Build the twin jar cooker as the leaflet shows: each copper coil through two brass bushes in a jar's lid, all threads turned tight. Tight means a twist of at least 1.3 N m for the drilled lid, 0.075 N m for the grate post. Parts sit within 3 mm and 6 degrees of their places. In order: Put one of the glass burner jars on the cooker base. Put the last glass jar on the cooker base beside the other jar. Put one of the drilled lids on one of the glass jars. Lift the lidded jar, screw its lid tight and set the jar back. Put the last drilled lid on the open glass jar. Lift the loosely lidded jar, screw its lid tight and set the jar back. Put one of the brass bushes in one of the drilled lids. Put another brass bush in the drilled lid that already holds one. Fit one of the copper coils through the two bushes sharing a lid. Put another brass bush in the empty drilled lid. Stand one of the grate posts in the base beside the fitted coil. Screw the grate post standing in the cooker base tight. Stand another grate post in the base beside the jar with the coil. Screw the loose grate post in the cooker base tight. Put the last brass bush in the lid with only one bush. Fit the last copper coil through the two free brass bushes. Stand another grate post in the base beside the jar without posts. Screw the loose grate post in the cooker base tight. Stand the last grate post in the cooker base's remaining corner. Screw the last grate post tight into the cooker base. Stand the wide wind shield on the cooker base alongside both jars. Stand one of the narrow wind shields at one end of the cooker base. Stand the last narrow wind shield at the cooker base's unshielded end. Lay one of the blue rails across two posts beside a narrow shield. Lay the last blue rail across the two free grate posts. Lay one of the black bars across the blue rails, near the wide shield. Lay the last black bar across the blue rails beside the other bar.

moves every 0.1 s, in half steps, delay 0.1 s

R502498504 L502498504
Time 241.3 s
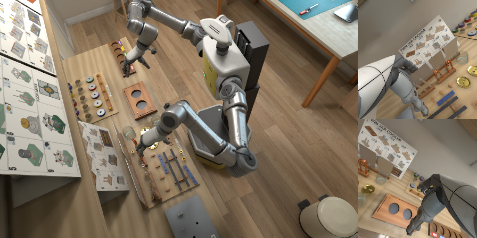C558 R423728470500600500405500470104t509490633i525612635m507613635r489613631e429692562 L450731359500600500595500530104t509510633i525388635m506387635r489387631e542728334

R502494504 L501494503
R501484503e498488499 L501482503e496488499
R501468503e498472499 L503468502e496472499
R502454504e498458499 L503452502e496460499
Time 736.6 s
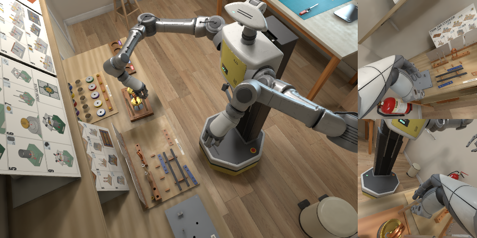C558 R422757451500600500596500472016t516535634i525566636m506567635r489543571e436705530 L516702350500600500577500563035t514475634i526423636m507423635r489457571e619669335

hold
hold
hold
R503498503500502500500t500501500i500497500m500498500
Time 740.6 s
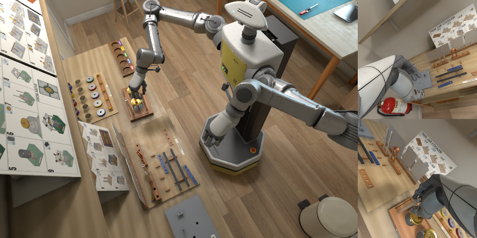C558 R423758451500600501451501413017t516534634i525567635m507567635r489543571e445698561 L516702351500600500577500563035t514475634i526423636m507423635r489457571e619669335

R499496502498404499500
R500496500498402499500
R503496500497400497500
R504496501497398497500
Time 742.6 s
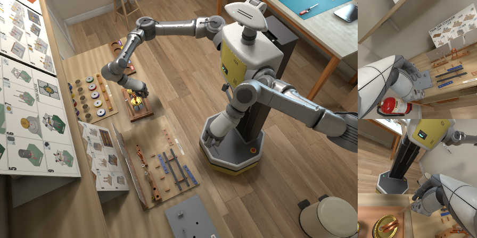C558 R423757451500600500599500484008t517539635i526562635m507563636r489543571e436705527 L516702350500600500577500563035t514475634i526423636m507423635r489457571e619670335

R502498501498514499500t500502500i500501500m500499500
R503500503500548500500t501510497i499497498m500496498r500500499e504492541
R500500503500588500500t501514496i499495497m500494497r500500497
R502498504499610502500t501513496i499494498m499494498
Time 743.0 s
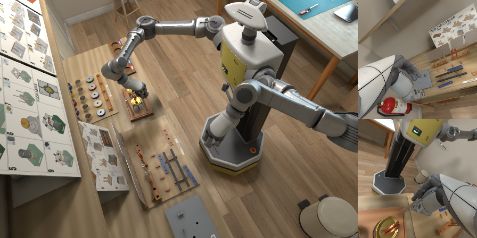C558 R422757450500600501592500460005t517540634i526561635m507563635r489543571e437703536 L516702350500600500577500563035t514475634i526423636m507423635r489457571e619669335

R503498505499616502500t501514495i498492497m499494497r500500497e527474606
R502498504497614500500t501516494i498491497m499493497r500500497
R500498503497610500500t502520492i497489496m500492496r500500497
R500498503496604502500t502521491i497488495m500491496r500500497
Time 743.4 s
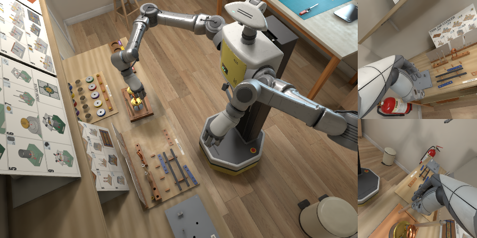C558 R422757451500600502535502407002t517542634i526561635m506561634r490543567e443697555 L516702351500600500577500563035t514475634i526423636m507423635r489457571e619669335

R502498501497596503500t502522491i496486494r500501497
R500498500497592503500t502522491r500501497
R500498500497596500500t502522491m500491496r500501497
R499498502497600500500t502523490i497488495
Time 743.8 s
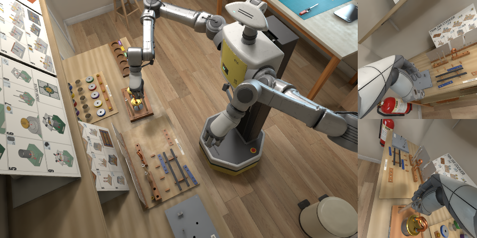C558 R423757451500600502468502405002t517542634i526560635m506561634r489544563e446695561 L516702350500600500577500563035t514475634i526423636m507423635r489457571e619670335

R497498500499608502500t501523490r500501498
R497498500500614503500t501523490
R496498502500616503500t501523490m499490495r499502499
R495498503502606501500t501523490m499488494
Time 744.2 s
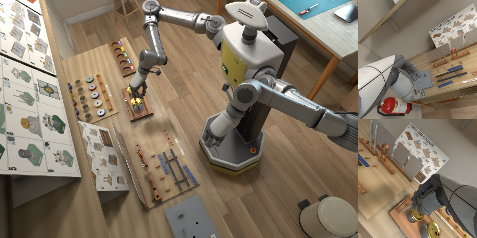C558 R423757450501600500412500453002t517542634i526558634m507563635r489546560e441701550 L516702350500600500577500563035t514475634i526423636m507423635r489457571e619670335

R495496506502568501500t501523490i498492497
R495496509t501523490i498494498
Rt501524490i499496498m499487494
Rt501524490
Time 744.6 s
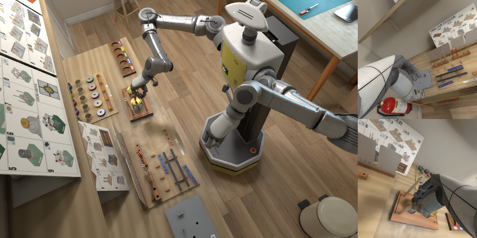C558 R423757450500600499400500490001t517542634i525555634m507563635r488547560e439702543 L516702350500600500577500563035t514475634i526423636m507423635r489457571e618670335

Rt501517494i499497499m499491496
Rt500505499i499499500m500497499
Rt500499500i499500500m501501500
Ri500501500
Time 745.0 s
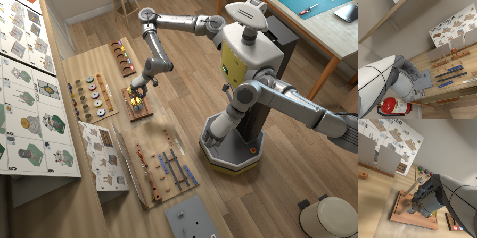C558 R423757450500600499400500490003t517540635i525556634m506563635r488547560e438702542 L516702350500600500577500563035t514475634i526423636m507423635r489457571e619670335

Rt500500499m500502500
Rt500501499i500501500
Rt500500499i499502499m500504500
Rt499495499i500508499m500507500r500498504
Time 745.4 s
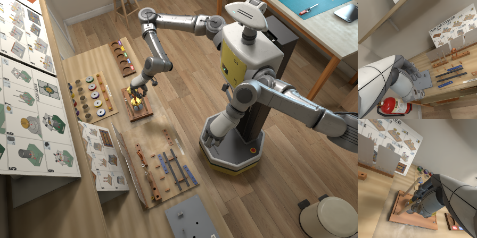C558 R423757450500600499400500491009t516537634i526559635m507565635r488547560e439702543 L516702350500600500577500563035t514475634i526423636m507423635r489457571e619670335

Rt499494499i500511499r500499505
Rt499494500i500510501m500502500r500499506
Rt500498500i500504501m500499500r501499506
Rt500500501i500500501r501499505
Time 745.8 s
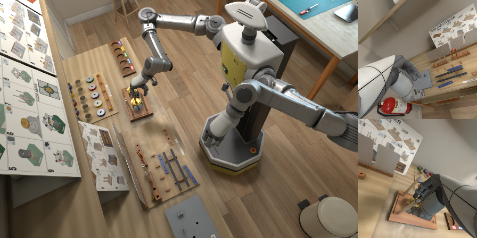C558 R422757451500600500400500491024t515531634i526571635m507570635r489545567e439702543 L516702351500600500577500563035t514475634i526423636m507423635r489457571e619669335

Rr500499504
R500490503r500499502
R500478503e501482498
R503464503e503470497
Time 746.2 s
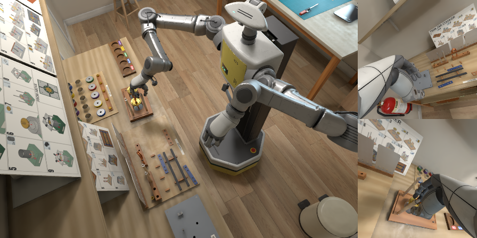C558 R422755451500600500400500491022t515531634i526570635m507570635r489544571e439701543 L516702350500600500577500563035t514475634i526423636m507423635r489457571e619670335

R503456503e503470500
R502456501
R500466503
R500482503
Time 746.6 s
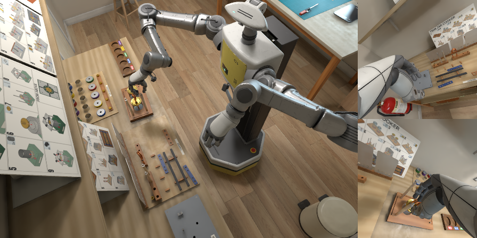C558 R423747451500600500400500491022t515532635i526570635m507570635r489544571e439695543 L516702350500600500577500563035t514475634i526423636m507423635r489457571e619670335

hold
hold
R503498503500498500500t500501500i500499500m500499500
R504498501500488500500t500505499
R502500501500456500500t500501500i500499500
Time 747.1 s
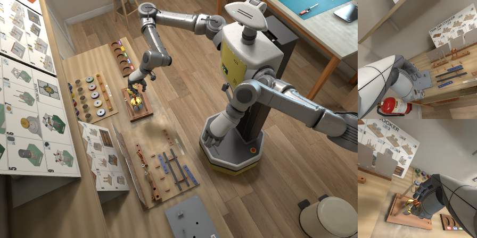C558 R423747451500600500401500490021t515532634i526570635m507569635r489544571e439695544 L516702350500600500577500563035t514475634i526423636m507423635r489457571e619670335

R500504503500420500500
R500510506500402500500
R500518506498396499500e527506573
R499520504497396500500e524498555
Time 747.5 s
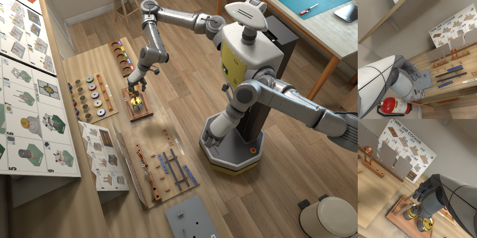C558 R423748451500600502421501439020t516533634i526569635m507569635r489543571e444696557 L516702351500600500577500563035t514475634i526423636m507423635r489457571e619669335

R499518504496396499500
R497518503497400497500
R496516502497402497500
R497514500498400499500
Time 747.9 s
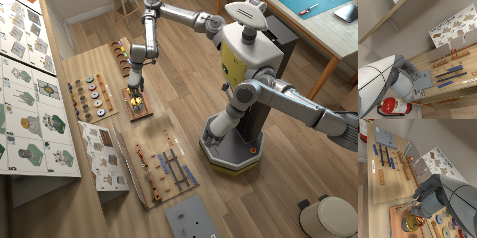C558 R422752451500600502472502404020t516533634i526569635m507569635r489543571e446695561 L516702351500600500577500563035t514475634i526423636m507423635r489457571e619670335

R500512500498398499500
R503512497498396499500
R504512498498396499500
R503508497500396497500
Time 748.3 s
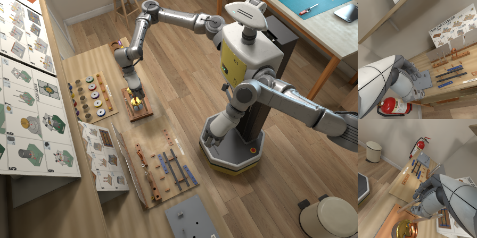C558 R422756451499600500550501413020t516533634i526569635m507569635r489543571e440702549 L516702351500600500577500563035t514475634i526423636m507423635r489457571e619670335

R503504500501396498500e472522391
R501500498501396498500 Le492508493
R504498498503400500500
R504498498503432500500
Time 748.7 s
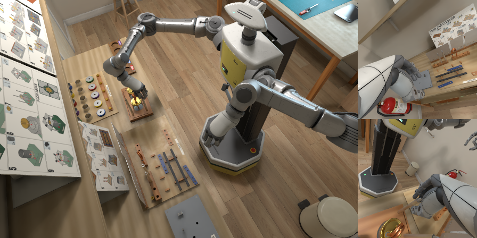C558 R421757450500600499595500468020t516533634i526569635m507569635r489543571e436705529 L516702350500600500577500563035t514475634i526423636m507423635r489457571e619670335

R504500501503470500500
hold
hold
R500498503
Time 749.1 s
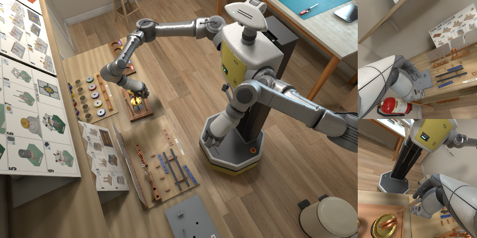C558 R422757450500600499599500489020t516533634i526569635m507569635r489543571e436706525 L516702350500600500577500563035t514475634i526423636m507423635r489457571e619670335

Rt500502500m500499500
R502498501500502500500t501505500i500496500m500496500
R503498503500504500500t501505500m500496500
R502498504500506500500t501505500i500496500m500495500
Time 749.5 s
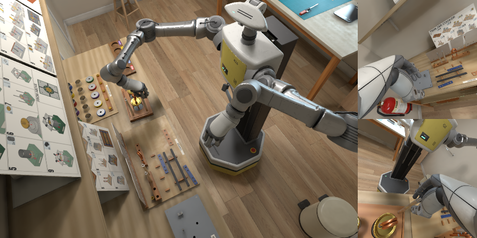C558 R422757450500600500599500489016t516535635i526568635m507567635r489543571e436706525 L516702350500600500577500563035t514475634i526423636m507423635r489457571e619670335

R502498504500508500500t501505500i500496500m500495500
R502500504500508500500t501505500i500496500m500495500
R502500504500508500500t500503500i500495500m500501500
R500500503500508500500t500504499i499498500m500498499
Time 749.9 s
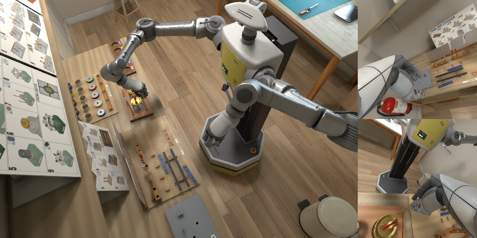C558 R422757450500600500599500483006t517540635i526563636m507562636r489543571e436706527 L516702350500600500577500563035t514475634i526423636m507423635r489457571e619670335

R500500503500512500500t501514495i499495498m500493497r500500498
R502500504500544500500t502519492i498492496m499490495r500500497
R502498504499584502500t502517493r500500497e510492580
R502498507499610502500t502519493i498491497m500491496r500500497
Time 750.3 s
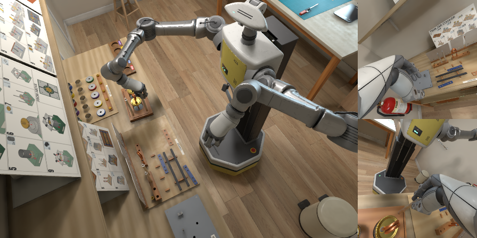C558 R422757450500600501595500470003t517542634i526562635m507561635r489544569e436706530 L516702350500600500577500563035t514475634i526423636m507423635r489457571e619670335

R503496505497616500500t502521492i497489497m500491497r500500497e526472607
R503498505497616500500t502523491i497488496m500489496r500500497
R503500503497616500500t502524489m500487494r500501497
R502500501497608500500t502523489r500501497
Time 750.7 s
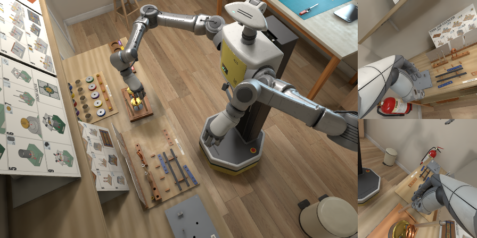C558 R422757451500600502537502407000t518545634i526559635m506563636r489544565e443699555 L516702351500600500577500563035t514475634i526423636m507423635r489457571e619670335

R500500500497600500500t502523490i497492496r500501497
R501500498499600502500t502520491i497494497m499485493e511514530
R501500498499606502500t502523490m498483492r500501498
R498498499499610502500t502522490
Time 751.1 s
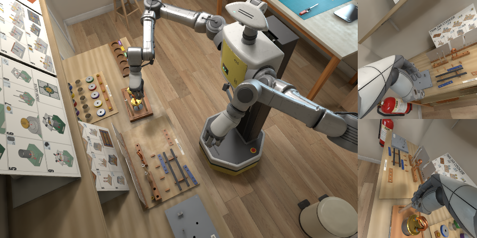C558 R423757451501600502475502403000t518545633i526556634m508566637r489545562e445697561 L516702351500600500577500563035t514475634i526423636m507423635r489457571e618670335

R497498500499614502500t502522490i499499499m498479490r500502499
R496498502500616503500t502521491
R495496503500618503500t502521490i500501500m499480490
R495496506502596501500t502521491m498479490e474498414
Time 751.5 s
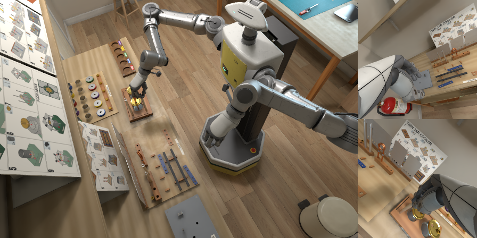C558 R424757450501600500414501450000t518546633i524553632m507566637r489547560e442704553 L516702350500600500577500563035t514475634i526423636m507423635r489457571e618670335

R495496509503554503500t502522490i500504502m497477489e486488443
Rt502522490 Le498500499
Rt502522490m502484491
Rt501518492i498493497m502501501
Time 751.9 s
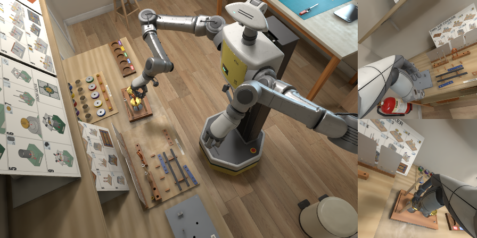C558 R424757449500600499400500490000t519551632i525557634m504547628r489547560e438704542 L516702350499600500577500563035t514475634i526423636m507423635r489457571e618670335

Rt501516492
Rt501514493i498493497m501502502r500499501
Rt499502498i499500499m501509503r500498504
Rt497486502i500508501m501516505r500497508
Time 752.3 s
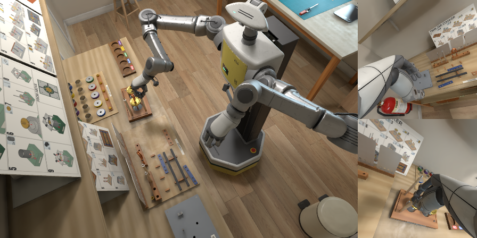C558 R424757450500600499400500491000t519551632i526558634m505549630r489546561e438704542 L516702350500600500577500563035t514475634i526423636m507423635r489457571e618670335

Rt496480503i500512502m501520506r500500507
Rt497480503i500514502m501520506r500499506
Rt498490501i499513502m502520505r500499504
Rt500497500i499513501m502517503
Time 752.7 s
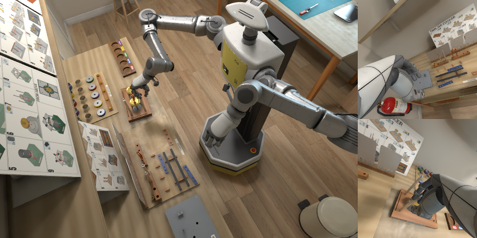C558 R424757449500600499400499490019t515530634i527565634m506566634r489544570e438704542 L516702350499600500577500563035t514475634i526423636m507423635r489457571e618670335

Ri498512502m502515503
Ri497508501m503510502
Rm503506502
Ri496507501
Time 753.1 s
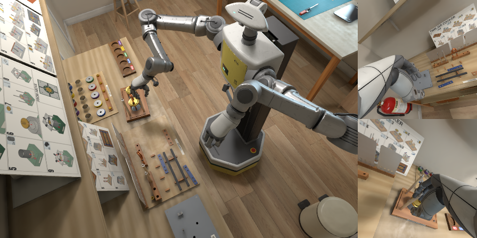C558 R424757449500600500401500490027t515530634i528571635m506576636r489543571e438704542 L516702350500600500577500563035t514475634i526423636m507423635r489457571e618670335

Rm503503501
Ri495506501m503502501
R495500509m503501501
R499500510i495506501m503500501
R504502511i494506501m503499501
R506502511m503497500
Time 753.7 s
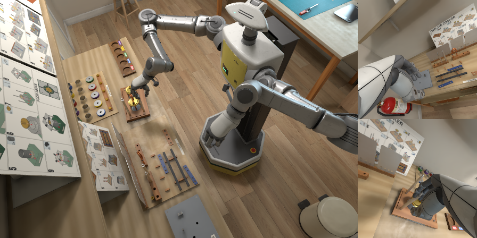C558 R424757449499600500401499490028t515530634i527573635m506577637r489543571e438704542 L516702350500600500577500563035t514475634i526423636m507423635r489457571e618670335

R509502511501504498500i493503501m503495500
R511500512m503493499
R511496512501502498500i493500500m503490498
R508488512i493497499m503487497
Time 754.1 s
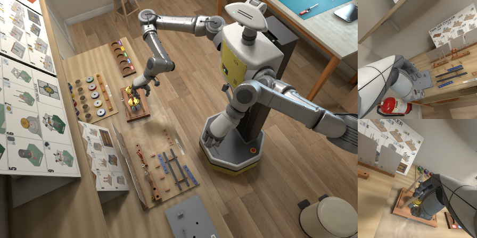C558 R426756450499600500400499491033t515530634i527577637m506581638r489543571e438703542 L516702350500600500577500563035t514475634i526423636m507423635r489457571e619670335

R505478510i492495499m503485496
R503466508i493495498m503484495
R502454504i493496498m503485495
R503448500i493495498m503484494
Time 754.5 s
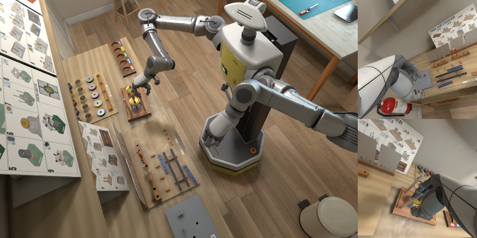C558 R426755451501600501400501491030t515530634i526574637m505578638r489543571e438702542 L515702351500600500578500563035t514475634i526423636m507423635r489457571e619670335

R504450495m503483493
R505462497i494495498m503482492
Ri494495498m503481492
R503480500i494495498m503481491
